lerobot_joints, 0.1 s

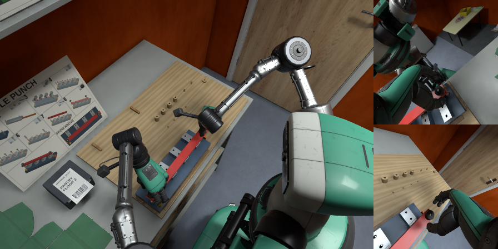R joints 137 30 -117 120 96 -103 148, 424 -143 980, 0 -1 -100, 34 -94 1, 53, tips 14 13 125, 24 81 125, 6 81 125, -10 40 63, -22 40 58. L joints 117 38 -106 91 130 -112 -134, 427 172 974, -1 0 -100, 99 -15 -1, 51, tips 16 -14 124, 23 -81 126, 6 -80 125, -10 -40 63, -22 -40 58. Torso joints 207. Base. Camera 228 393 1813, 25 -50 -83, -83 -55 8
{"right_j1.pos": 137.4, "right_j2.pos": 30.4, "right_j3.pos": -117.2, "right_j4.pos": 119.7, "right_j5.pos": 96.4, "right_j6.pos": -102.5, "right_j7.pos": 148.3, "right_grip.pos": 55, "right_thumb_x.pos": 14.4, "right_thumb_y.pos": 12.9, "right_thumb_z.pos": 124.6, "right_index_x.pos": 24.0, "right_index_y.pos": 80.8, "right_index_z.pos": 125.3, "right_middle_x.pos": 6.2, "right_middle_y.pos": 81.4, "right_middle_z.pos": 125.3, "right_ring_x.pos": -10.0, "right_ring_y.pos": 40.2, "right_ring_z.pos": 63.0, "right_little_x.pos": -22.0, "right_little_y.pos": 40.0, "right_little_z.pos": 57.7, "left_j1.pos": 117.5, "left_j2.pos": 37.6, "left_j3.pos": -106.0, "left_j4.pos": 90.7, "left_j5.pos": 130.0, "left_j6.pos": -112.3, "left_j7.pos": -134.1, "left_grip.pos": 53, "left_thumb_x.pos": 15.6, "left_thumb_y.pos": -14.1, "left_thumb_z.pos": 124.4, "left_index_x.pos": 23.3, "left_index_y.pos": -80.6, "left_index_z.pos": 125.6, "left_middle_x.pos": 6.2, "left_middle_y.pos": -80.4, "left_middle_z.pos": 125.2, "left_ring_x.pos": -9.6, "left_ring_y.pos": -40.1, "left_ring_z.pos": 63.2, "left_little_x.pos": -22.1, "left_little_y.pos": -40.1, "left_little_z.pos": 57.7, "t1.pos": 206.9, "forward.pos": 0.0, "left.pos": 0.0, "turn_left.pos": 0.0}

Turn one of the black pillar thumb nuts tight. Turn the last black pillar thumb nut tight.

{"right_j1.pos": 144.7, "right_j2.pos": 36.8, "right_j3.pos": -116.9, "right_j4.pos": 124.1, "right_j5.pos": 94.3, "right_j6.pos": -100.8, "right_j7.pos": 134.2, "right_grip.pos": 82, "right_thumb_x.pos": 15.4, "right_thumb_y.pos": -1.0, "right_thumb_z.pos": 124.6, "right_index_x.pos": 24.0, "right_index_y.pos": 93.8, "right_index_z.pos": 125.3, "right_middle_x.pos": 6.2, "right_middle_y.pos": 94.4, "right_middle_z.pos": 125.3, "right_ring_x.pos": -10.0, "right_ring_y.pos": 40.2, "right_ring_z.pos": 65.0, "right_little_x.pos": -21.8, "right_little_y.pos": 40.1, "right_little_z.pos": 58.0, "left_j1.pos": 120.4, "left_j2.pos": 42.2, "left_j3.pos": -105.8, "left_j4.pos": 89.9, "left_j5.pos": 135.0, "left_j6.pos": -111.7, "left_j7.pos": -124.8, "left_grip.pos": 82, "left_thumb_x.pos": 15.5, "left_thumb_y.pos": 0.9, "left_thumb_z.pos": 124.4, "left_index_x.pos": 23.3, "left_index_y.pos": -94.6, "left_index_z.pos": 125.6, "left_middle_x.pos": 6.2, "left_middle_y.pos": -94.4, "left_middle_z.pos": 125.2, "left_ring_x.pos": -9.7, "left_ring_y.pos": -40.1, "left_ring_z.pos": 65.2, "left_little_x.pos": -21.9, "left_little_y.pos": -40.1, "left_little_z.pos": 58.0, "t1.pos": 206.1, "forward.pos": 0.0, "left.pos": 0.1, "turn_left.pos": 0.0}
